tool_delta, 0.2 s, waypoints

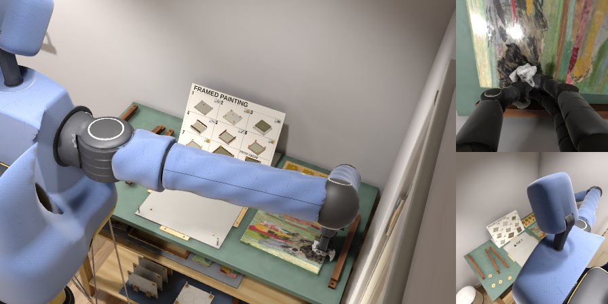R 425 1530 1105, 0 100 0, 45 0 89, 0, tips 0 -10 177, 15 3 178, -15 4 178. Base. Camera 1571, 3 70 72, 100 -5 0

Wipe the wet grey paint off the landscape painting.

R502453504501500500500t500521490i500484492m500483492 B500500500
